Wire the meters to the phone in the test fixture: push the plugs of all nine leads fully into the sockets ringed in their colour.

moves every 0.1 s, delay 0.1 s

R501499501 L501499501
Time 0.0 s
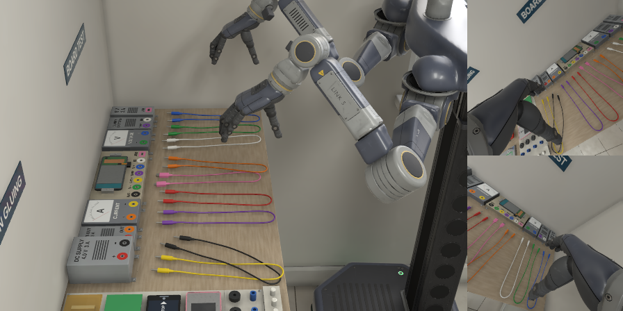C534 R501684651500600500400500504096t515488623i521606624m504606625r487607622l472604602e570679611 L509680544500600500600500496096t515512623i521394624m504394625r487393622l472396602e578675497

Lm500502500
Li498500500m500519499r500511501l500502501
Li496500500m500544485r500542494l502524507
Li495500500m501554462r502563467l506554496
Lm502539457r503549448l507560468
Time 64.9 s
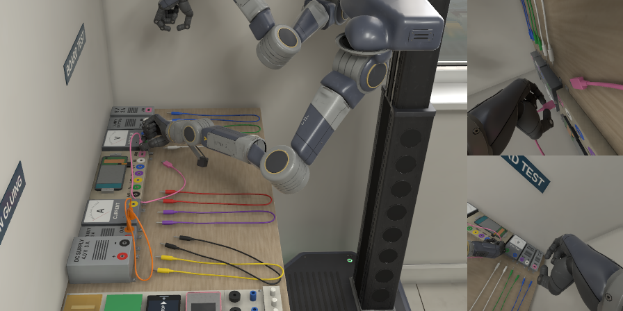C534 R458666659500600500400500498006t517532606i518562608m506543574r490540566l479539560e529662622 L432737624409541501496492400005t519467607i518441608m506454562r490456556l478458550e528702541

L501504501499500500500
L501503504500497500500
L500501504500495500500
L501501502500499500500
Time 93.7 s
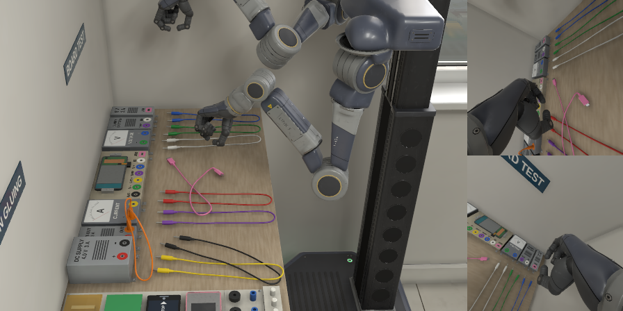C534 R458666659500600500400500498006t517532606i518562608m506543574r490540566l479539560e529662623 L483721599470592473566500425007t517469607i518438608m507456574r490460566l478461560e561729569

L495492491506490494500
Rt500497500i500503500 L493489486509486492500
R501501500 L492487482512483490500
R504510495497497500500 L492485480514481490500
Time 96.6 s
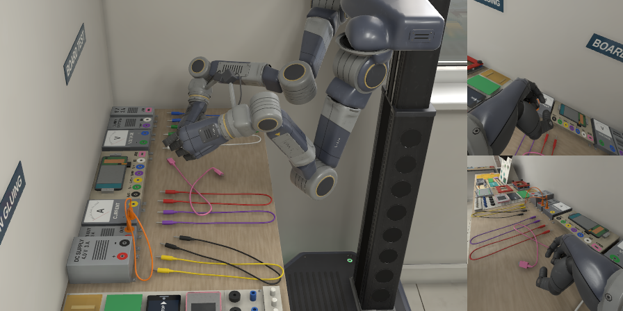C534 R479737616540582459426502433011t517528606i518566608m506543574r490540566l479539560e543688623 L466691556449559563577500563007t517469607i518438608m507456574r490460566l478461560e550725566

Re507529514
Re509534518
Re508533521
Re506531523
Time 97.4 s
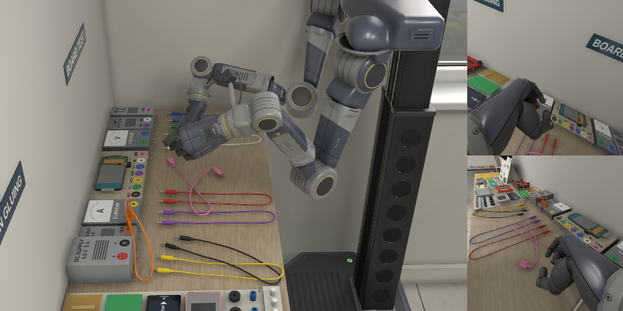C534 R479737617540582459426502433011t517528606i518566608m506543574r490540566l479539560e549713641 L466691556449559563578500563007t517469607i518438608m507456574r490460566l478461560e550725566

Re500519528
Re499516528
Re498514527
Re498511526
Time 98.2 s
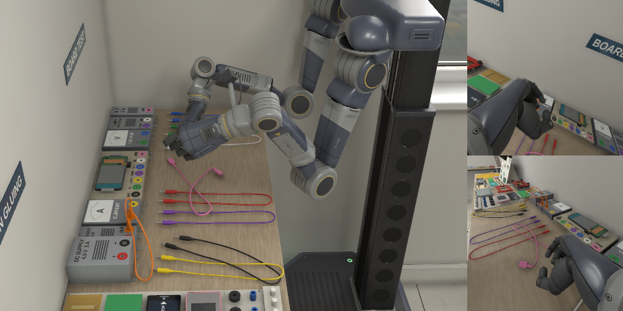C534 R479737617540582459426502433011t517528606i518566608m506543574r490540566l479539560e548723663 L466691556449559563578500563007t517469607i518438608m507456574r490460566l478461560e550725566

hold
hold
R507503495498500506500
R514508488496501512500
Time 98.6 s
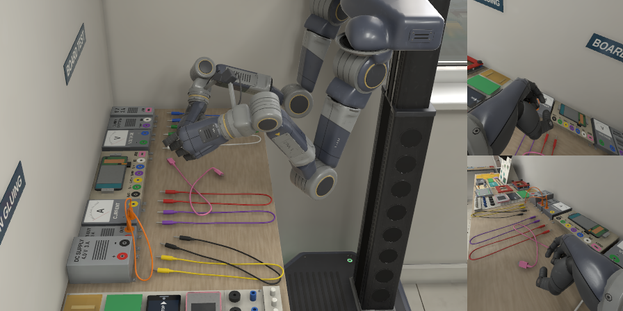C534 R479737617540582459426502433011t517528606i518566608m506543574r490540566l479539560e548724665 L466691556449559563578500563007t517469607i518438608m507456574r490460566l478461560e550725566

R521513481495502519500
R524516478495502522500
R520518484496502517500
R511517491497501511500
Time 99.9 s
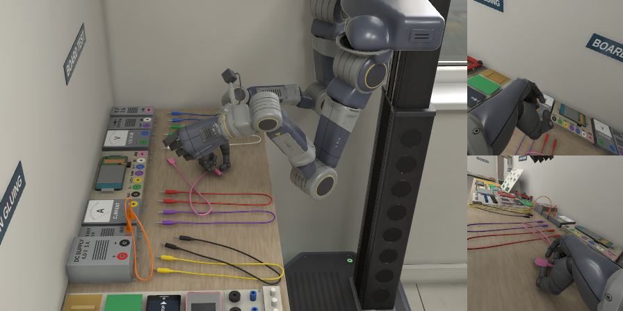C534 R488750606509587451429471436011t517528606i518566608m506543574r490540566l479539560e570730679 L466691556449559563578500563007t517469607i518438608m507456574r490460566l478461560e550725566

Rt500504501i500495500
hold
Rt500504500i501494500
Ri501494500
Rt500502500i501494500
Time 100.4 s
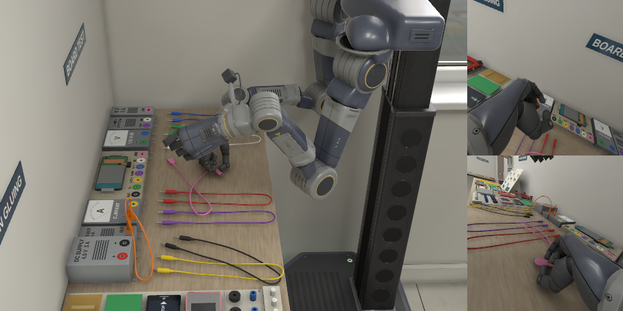C534 R488750606509587451429471436005t518532607i518561608m506543574r490540566l479539560e570730679 L466691556449559563578500563007t517469607i518438608m507456574r490460566l478461560e550725566

Rt500499499i500498498
Rt500501498i500498497m500500498r500500497l500500498
Rm500500497
R501500500502500498500t500504498i500497499m500500497r500500497l500500497
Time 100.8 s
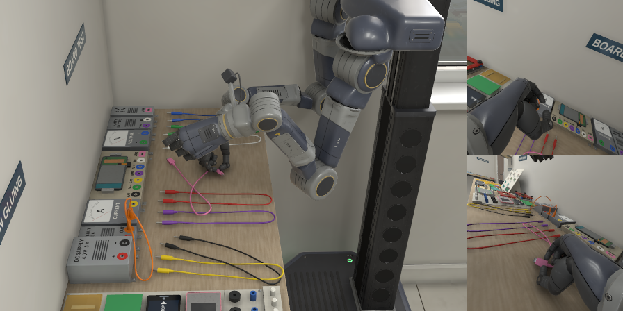C534 R488750606509587451429471436005t518531607i518559608m506543573r490540565l479539559e570730679 L466691556449559563578500563007t517469607i518438608m507456574r490460566l478461560e550725566

R501501500505500494500i501496499m500500497r500500497
R500502500508500491500m500500497r500500497l501500498
R499503500510500490500i501495498m500500497l501501498
R499503500510500490500t500502499m500500497r500501498l500501498
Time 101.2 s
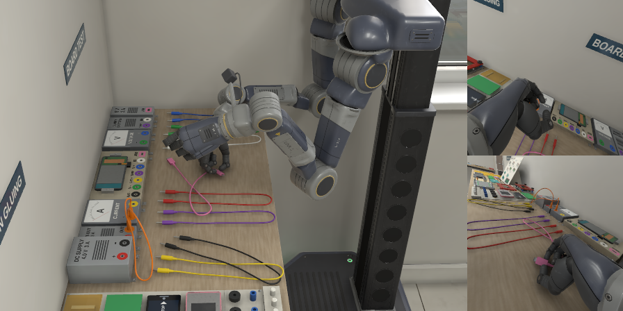C534 R488751606518589458427484434004t518532606i518560609m506543569r490540561l479540556e567730676 L466691556449559563578500563007t517469607i518438608m507456574r490460566l478461560e550725566

R500504500510500490500
R500504500507500492500
R501503501504500496500
hold
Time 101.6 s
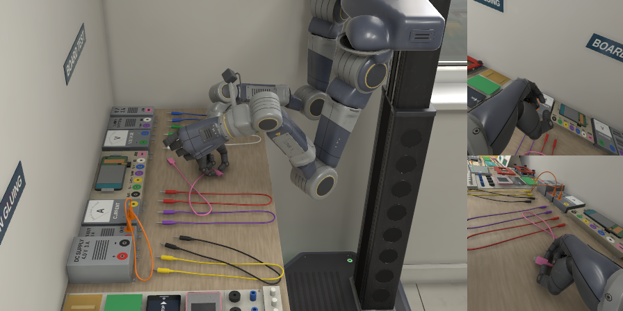C534 R488752606529590469426501433003t519533606i518559608m506543567r491541560l479540554e560728669 L466691556449559563578500563007t517469607i518438608m507456574r490460566l478461560e550725566

R502503501500500500500
hold
hold
Rt499501500i500498499
Rt500499500i500499500
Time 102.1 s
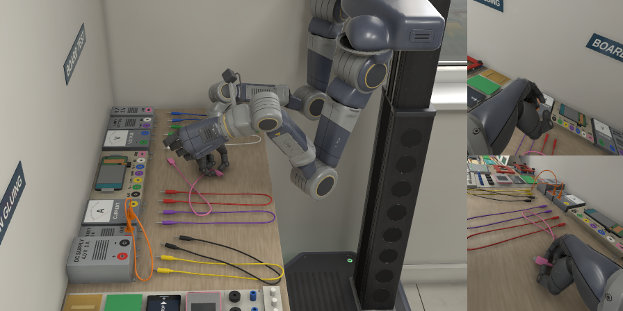C534 R488752606529591469425501433003t519533606i518559608m506543567r491541560l479540554e560728669 L466691556449559563578500563007t517469607i518438608m507456574r490460566l478461560e550725566

Rt500498500i500501500
Ri500501500
Ri500501500
hold
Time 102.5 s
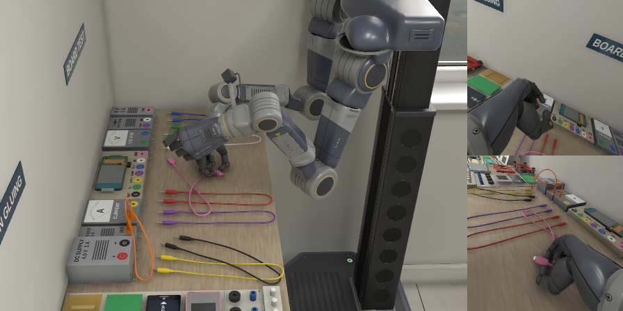C534 R488752606529591469426502433006t519531606i518560608m506543567r491541560l479540554e560728669 L466691556449559563578500563007t517469607i518438608m507456574r490460566l478461560e550725566

hold
hold
Ri500501501
Rt500498500i500504500
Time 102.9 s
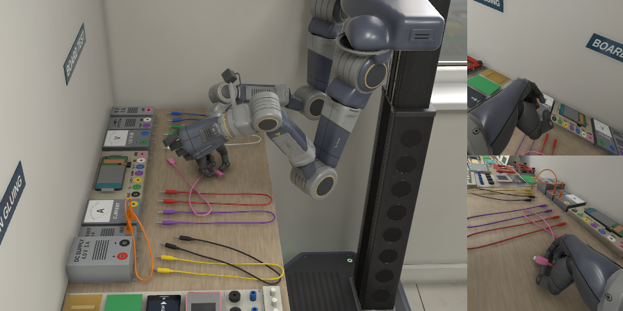C534 R488752606529591469426501433006t519531606i518561608m506543567r491541560l479540554e560728669 L466691556449559563578500563007t517469607i518438608m507456574r490460566l478461560e550725566

R501499501t500497500
R501497500t500498500i499504501
R501493500t500501500
R501490500t499502500m500500503r500500502l500500502
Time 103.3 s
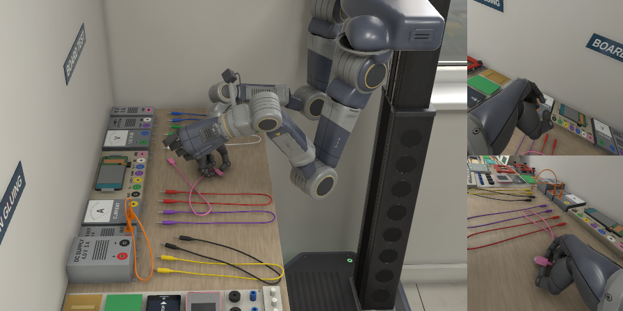C534 R488752606529591469426502433011t519528606i518565608m506543567r491541560l479540554e560728669 L466691556449559563578500563007t517469607i518438608m507456574r490460566l478461560e550725566

R501488501i500499499m500500505r500499504
R501489501t499500501m500500506r500499504
R500493501l500500502
R500496501r499500503l501499503
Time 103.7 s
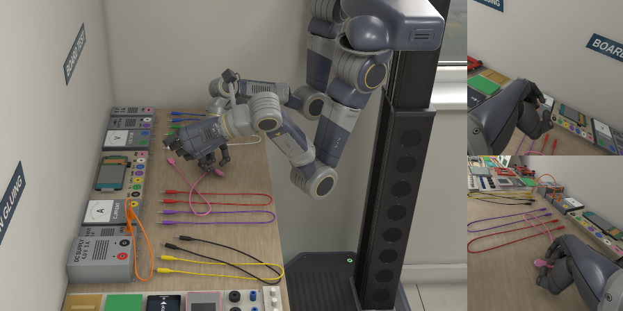C534 R489747606529591469426501433009t518530606i518565608m506543572r491540564l478540556e559728668 L466691556449559563578500563007t517469607i518438608m507456574r490460566l478461560e550725566

Rm500500501
Rl500499501
Rl500499501
Rm500501501
R503500502498499502500t500502499i500498499
R506501504494498506500t501510496i502491496m500500498r500501498l500501498
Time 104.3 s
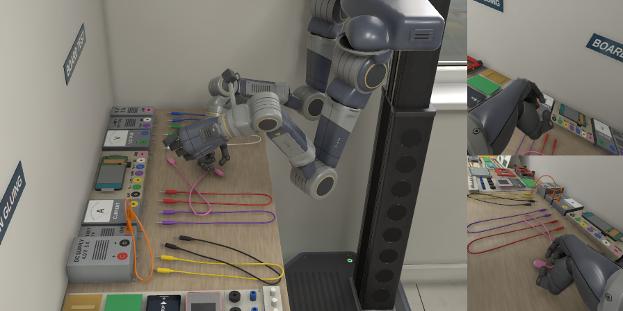C534 R488747606529591469426501433009t518530607i518565608m506543574r490540566l479539560e559727668 L466691556449559563578500563007t517469607i518438608m507456574r490460566l478461560e550725566

R506501504493498507500t500502499i500498499m499500500r500501500l500501500
R504501504t500509496i501492497m500500498r500500498l500500499
R502502502t499498502i499502502m500500502r500500501l501500501
R501504501t500502500i500496500m501500500r500500499l501500500
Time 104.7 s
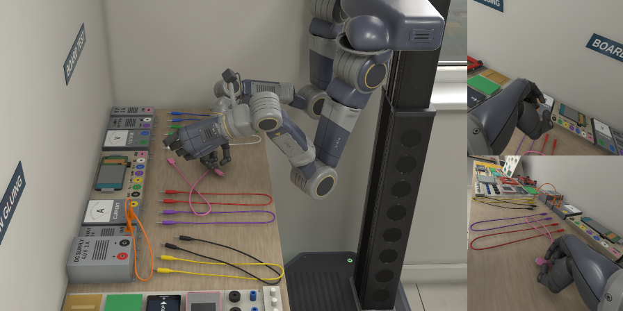C534 R490747607523590464427491432000t518536604i519559605m506543573r490540565l478539559e563729672 L466691556449559563578500563007t517469607i518438608m507456574r490460566l478461560e550725566

R500504499t499495503i499503503m500500502r500500501l500500501
R499503498t500497501
R498503498t500497501
R498503498i500502500
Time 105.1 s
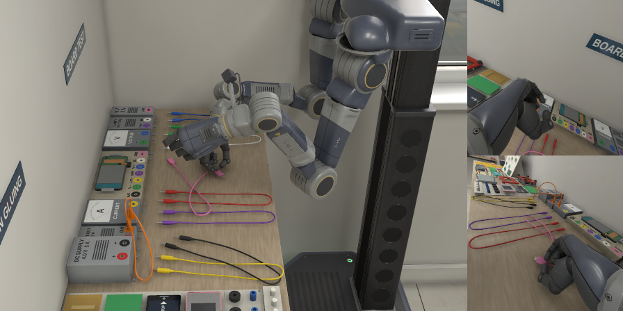C534 R489749606524590464427491432002t517534606i518560608m506543574r490540566l478539560e563729672 L466691556449559563578500563007t517469607i518438608m507456574r490460566l478461560e550725566

R498503498
R498504498
R498504499
R499503500i499502501
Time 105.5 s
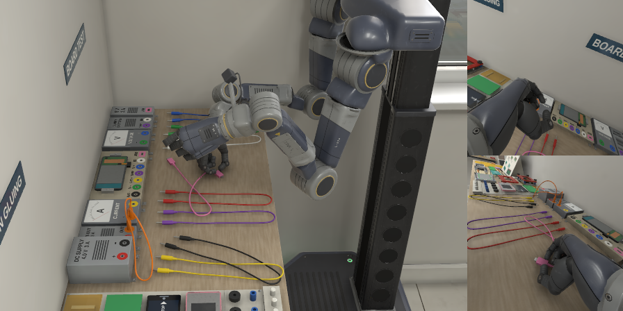C534 R488751605524590464427491432004t518533606i518560607m506543575r490540566l478539560e562729671 L466691556449559563578500563007t517469607i518438608m507456574r490460566l478461560e550725566

R500503500500500501500
Ri499502502
hold
Ri499503503
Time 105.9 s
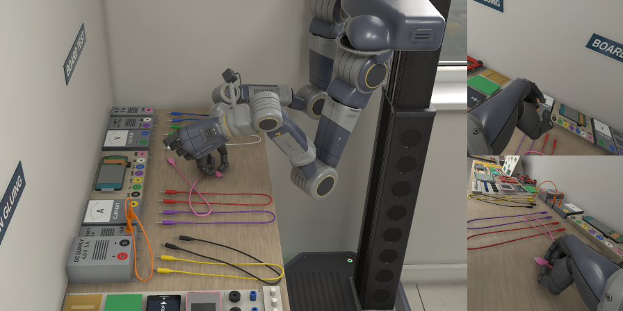C534 R488751605523590463428490432004t518533606i518560606m506543575r490540566l478539560e562729671 L466691556449559563578500563007t517469607i518438608m507456574r490460566l478461560e550725566

hold
R501503501t499499500i498505503
R501504501i498506504
R500505501501500498500
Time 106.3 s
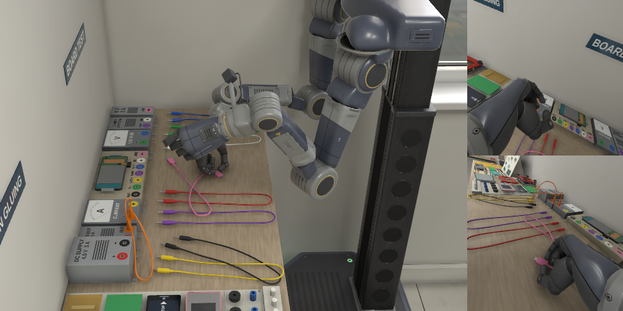C534 R488751605522590463428490432005t517532606i518560607m506543575r490540566l478539560e562729671 L466691556449559563578500563007t517469607i518438608m507456574r490460566l478461560e550725566

R501506501503500496500
R501502500504500496500i500499499
Ri500498499
R501502501i500498498
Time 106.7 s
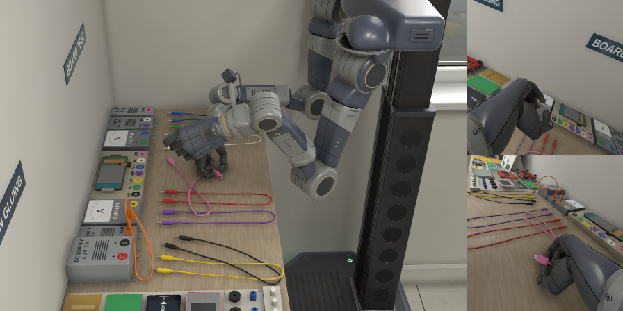C534 R488752605527590467427496431007t517532606i517564609m506543575r490540566l478539560e561728670 L466691556449559563578500563007t517469607i518438608m507456574r490460566l478461560e550725566

Rt500500501i500498499
hold
Rt500500501
R501500501t500497501i500501499
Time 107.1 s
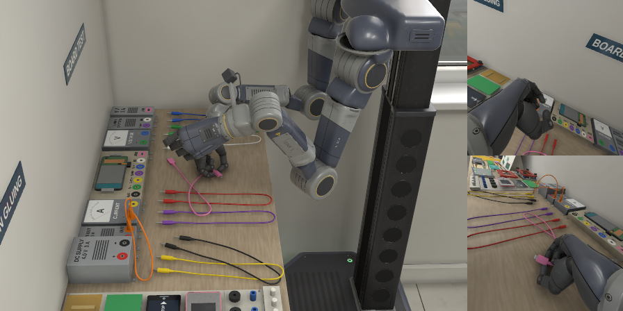C534 R488752605527590467427496431006t518532606i518563608m506543574r490540566l478539560e560728670 L466691556449559563578500563007t517469607i518438608m507456574r490460566l478461560e550725566

R501497500
R502493500t500497501
R502489501t500499500
R503488503
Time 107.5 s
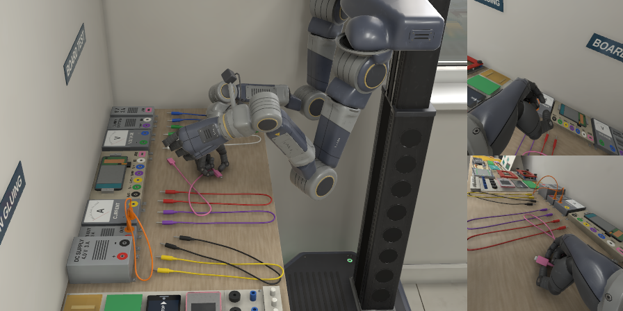C534 R488750605527591467427497431010t517529607i518564607m506543575r490540566l478539560e560728669 L466691556449559563578500563007t517469607i518438608m507456574r490460566l478461560e550725566

R504490504t500501499
R504494504
hold
hold
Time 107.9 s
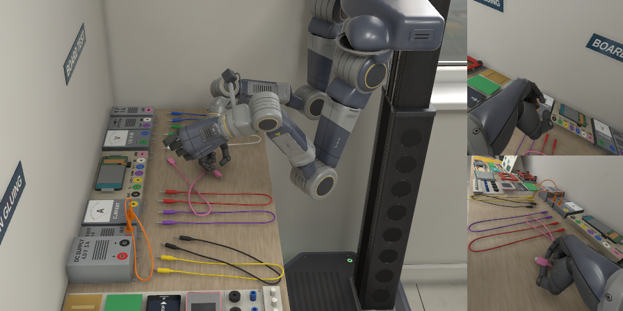C534 R489747606527591467427497431009t517530606i518564607m506543575r490540566l478539560e560728670 L466691556449559563578500563007t517469607i518438608m507456574r490460566l478461560e550725566

hold
hold
hold
R500499500
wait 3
R501501500498507503500t500502500i500499500
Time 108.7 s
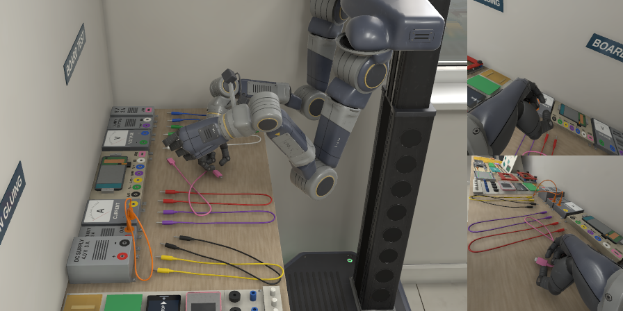C534 R489747606527591467427497431009t517530606i518564607m506543575r490540566l478539560e560728669 L466691556449559563578500563007t517469607i518438608m507456574r490460566l478461560e550725566

R501503500496513504500t501510496i502492496m500500498r500500498l501500498
R502504500497509503500t500502499i500498499m500500499r501500500l501500500
R501505500t501509496i501492496m500500498r500500498l501500499
R499505499t499497503i499501503m500500501r500500501l500500501
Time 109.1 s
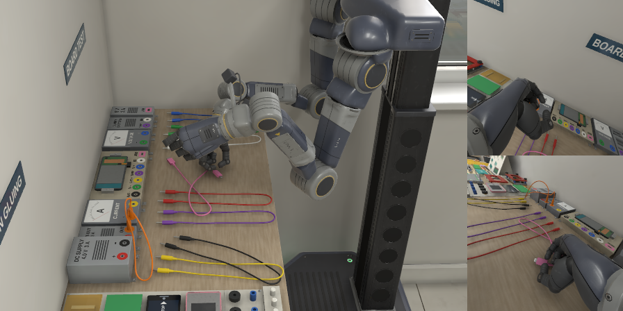C534 R488748605519590461420491441001t518536604i519560605m506543573r490540565l479539559e565729674 L466691556449559563578500563007t517469607i518438608m507456574r490460566l478461560e550725566

R497505498t500501500i500497500m500501500r499500500l500500499
R497504498t499495503i499503503m500500502r500500501l500500501
R498504499t500497501m500500501
R499504499i499504502
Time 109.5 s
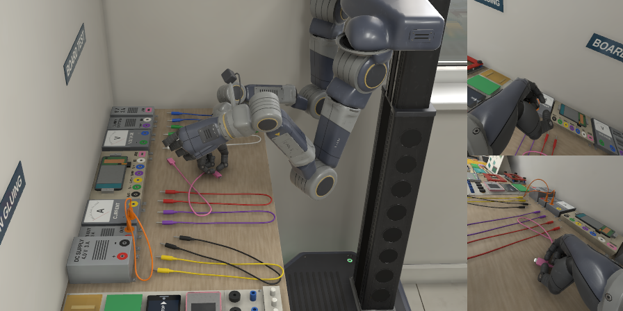C534 R487750604519590461420491441000t518536605i519558606m506543573r490540565l479539559e565729673 L466691556449559563578500563007t517469607i518438608m507456574r490460566l478461560e550725566

R500506500t500497502
R500507500t499497503i500501500
R500508499
R501509499503500497500t498497504i500499500
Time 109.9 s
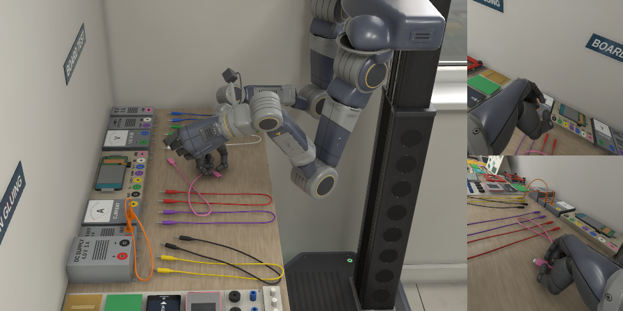C534 R486751604518590461420491441003t519534604i518562608m506543574r490540566l479539560e564729673 L466691556449559563578500563007t517469607i518438608m507456574r490460566l478461560e550725566

R502509500505500494500t497497504
R501509500504500495500
R501509500t496496505 L500500500
hold
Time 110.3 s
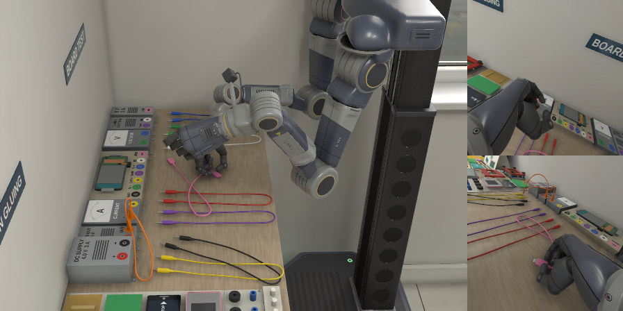C534 R486751604523590464419497441003t519534604i518561608m506543574r490540566l479539560e562728670 L466691556449559563578500563007t517469607i518438608m507456574r490460566l478461560e550725566

Rt496496506
Rt495496506
hold
Rt495496506
R502507501t495495506
R503505501
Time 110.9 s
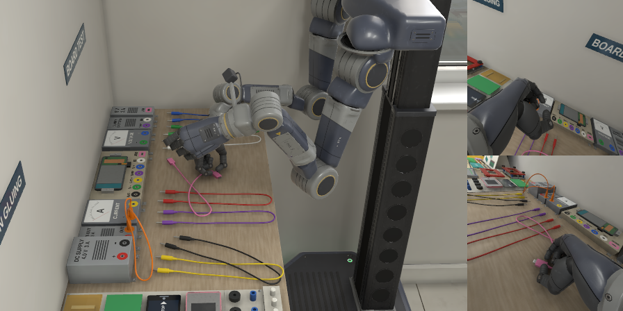C534 R486751604523590464419497441003t519534605i518561608m506543574r490540566l479539560e561728670 L466691556449559563578500563007t517469607i518438608m507456574r490460566l478461560e550725566

R504506502t495495505
R505508503
R505509503t495494504
R504510503
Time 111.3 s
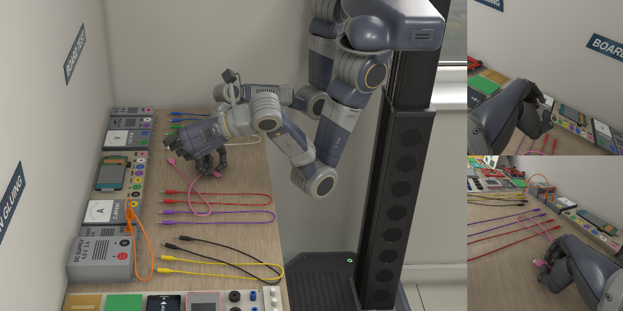C534 R487750604523591464419497441002t517535607i518561608m506543574r490540566l479539560e562729670 L466691556449559563578500563007t517469607i518438608m507456574r490460566l478461560e550725566

R503511502
Rt496492505
Rt496491505
hold
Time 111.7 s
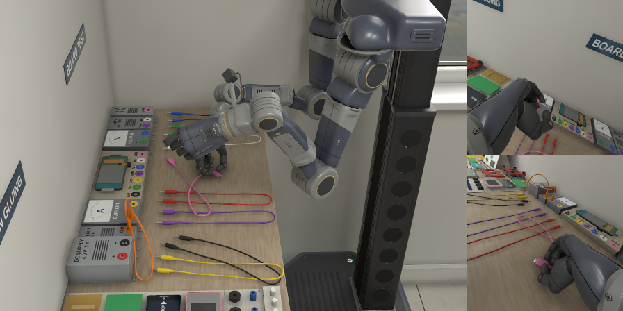C534 R487750604523590464419497441002t517535606i518561608m506543574r490540566l479539560e562729671 L466691556449559563578500563007t517469607i518438608m507456574r490460566l478461560e550725566

Rt496491505
Rt496491504
hold
Rt496492504
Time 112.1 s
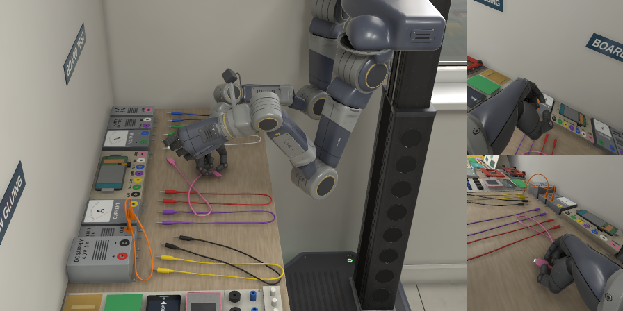C534 R487751604523590464419497441003t518534605i518561608m506543574r490540566l479539560e562729671 L466691556449559563578500563007t517469607i518438608m507456574r490460566l478461560e550725566

Rt496493504
Rt496490504i500504500
R502504502t496488505
R500498501t496487505
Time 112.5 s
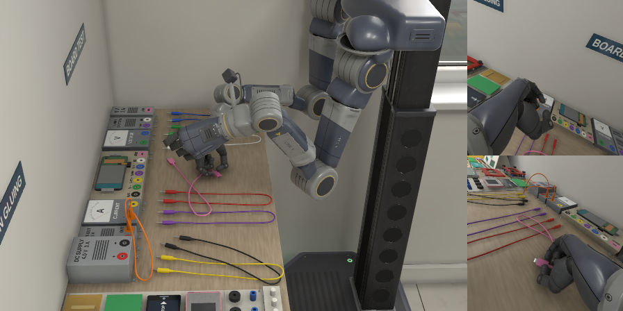C534 R487751604523591464419497441007t517531604i518563608m506543574r490540566l479539560e562729671 L466691556449559563578500563007t517469607i518438608m507456574r490460566l478461560e550725566

R500495501498500502500t496491503
R501493501494500507500t502503499
R504497502493500510500t503507498
R504499503492500511500t503507498
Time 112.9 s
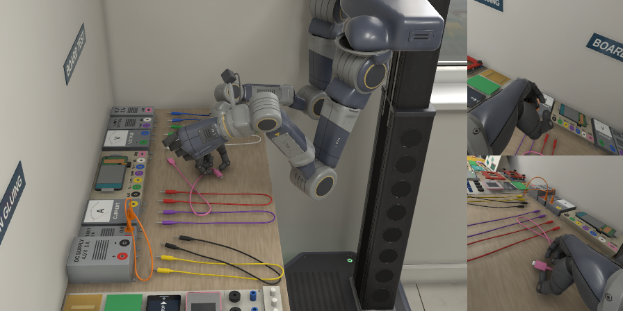C534 R487750604520590462419492441017t514521608i518565608m506543574r490540566l479539560e564729672 L465691556449559563578500563007t517469607i518438608m507456574r490460566l478461560e550725566

R503501502492500510500
R502502502492500510500
R502502501495500507500
hold
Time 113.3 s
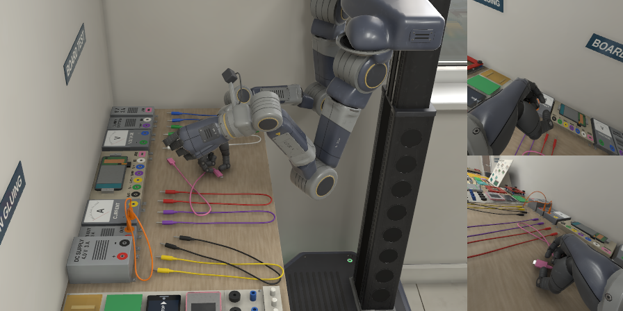C534 R487750605504587451423472443011t517528606i518565608m506543574r490540566l479539560e571730681 L466691556449559563578500563007t517469607i518438608m507456574r490460566l478461560e550725566

hold
hold
Rt501501500
hold
R501501501501500497500
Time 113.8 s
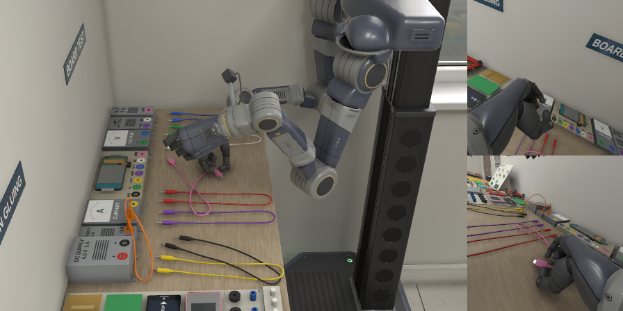C534 R487750604504587450423471443010t518529606i518565608m506543574r490540566l479539560e571730681 L466691556449559563578500563007t517469607i518438608m507456574r490460566l478461560e550725566

R502502502503500495500
R502503501505500494500t499499500
R501502500504500495500
R501501501502500497500
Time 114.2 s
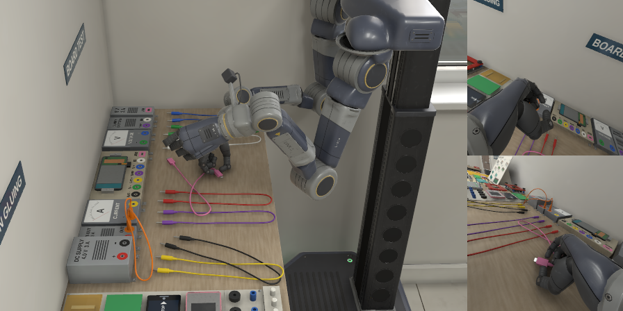C534 R488751605510589455421480442009t518529606i518565608m506543574r490540566l479539560e570730679 L466691556449559563578500563007t517469607i518438608m507456574r490460566l478461560e550725566

hold
R501500501
hold
Rt500504501i500495500
R501500501
Rt500504500i501494500
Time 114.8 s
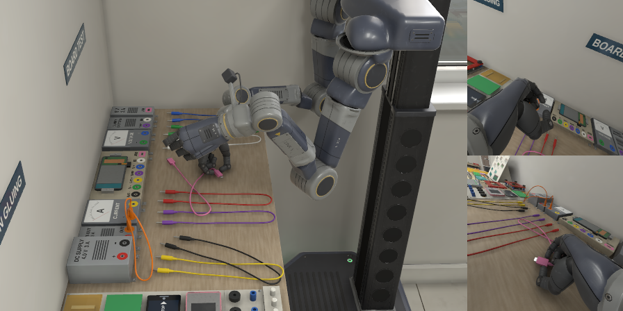C534 R488751605512589456421482442009t518530606i518564608m506543574r490540566l479539560e569730678 L466691556449559563578500563007t517469607i518438608m507456574r490460566l478461560e550725566

R500500501i500499499
R500499501500500500500t500500498i501497498
R500495501501500499500t500503497i501495497m500500497r500500497l500500498
R501491501502500498500l501500497
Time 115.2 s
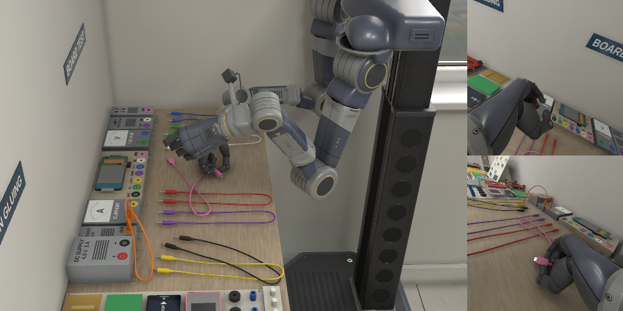C534 R488751605512589456421482442005t518532607i518561608m506543574r490540566l479539560e569730678 L466691556449559563578500563007t517469607i518438608m507456574r490460566l478461560e550725566

R501489500503500496500t500503499i500497499m500500497r500500497
R501489500504500495500t500501500m500500497r500500497l501500498e491498485
R501491501504500495500m500500497r500500497l500500498
R501493501502500496500m500500497l500500498
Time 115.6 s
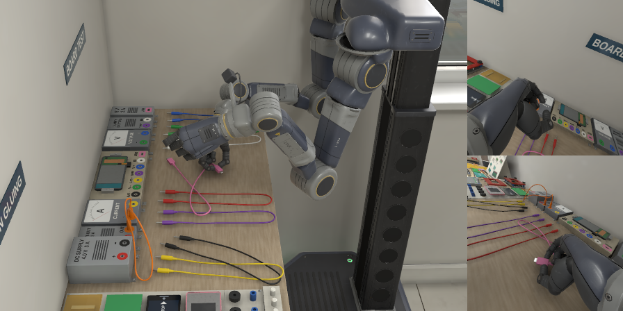C534 R488747605517590460420489442004t518533606i518560608m506543570r490540562l479539556e566730674 L466691556449559563578500563007t517469607i518438608m507456574r490460566l478461560e550725566

R500496501501500498500i501496498m500500497r500501498l500501498
R501499501
hold
hold
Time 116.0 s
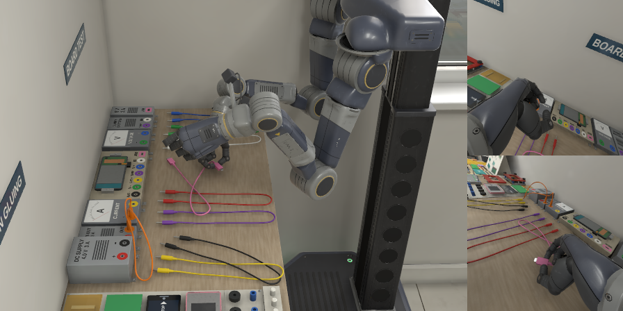C534 R488746605520590462419493441004t518533606i518560608m506543566r490541559l479540554e564729671 L466691556449559563578500563007t517469607i518438608m507456574r490460566l478461560e550725566

R498489501502498503500t500502499i501495498m500501500r499501499
R493478502506496505500t500505498i501493496m500501499l500501499
R488468504509493508500t500506497i501492495m500501498r500501498l500501498
R483464505512491510500t500507497i501491495r500501498
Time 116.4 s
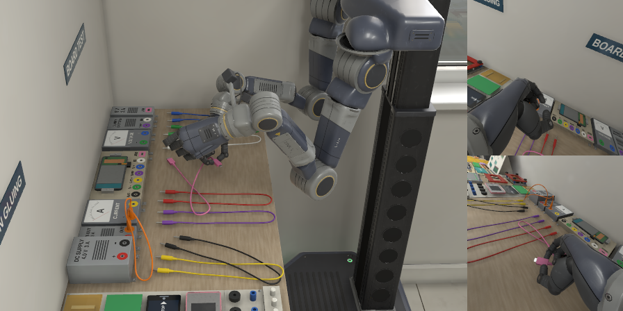C534 R486740606517593468422493438004t518533606i518560608m506544566r490541558l478541553e559727667 L466691556449559563578500563007t517469607i518438608m507456574r490460566l478461560e550725566

R478469507514489513500m500500498
R475479508515488515500r500501499l500500499
R473488509514487516500
R473494510513487518500t501507497i502490495
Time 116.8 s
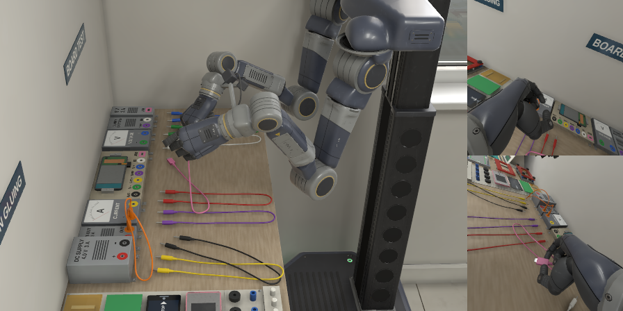C534 R476729609503599487433493426004t518533606i518560608m506545563r490542557l478541552e549723661 L466691556449559563577500563007t517469607i518438608m507456574r490460566l478461560e550725566

R473497510512488519500t501509496i502488494
R473497510511488519500t502511495i503487492
R473497511511487519500t501513494i503486491
R473498511510487520500t502514493i503484490m500501499
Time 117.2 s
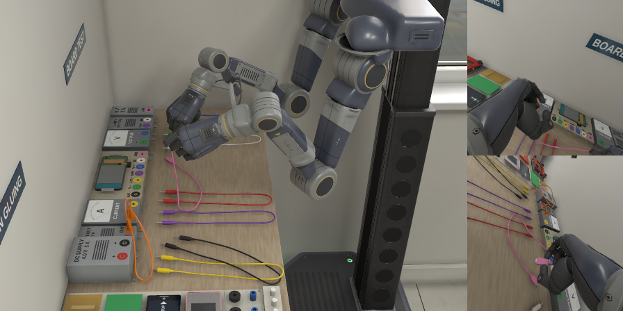C534 R461727615474596506454493412004t518533606i520559609m506544563r490543556l478541551e543721661 L466691556449559563578500563007t517469607i518438608m507456574r490460566l478461560e550725566

R472498511508488521500t501516492i501483488
R473499512506488521500t502516492
R473499512505487521500
R473501512505487522500i503483489
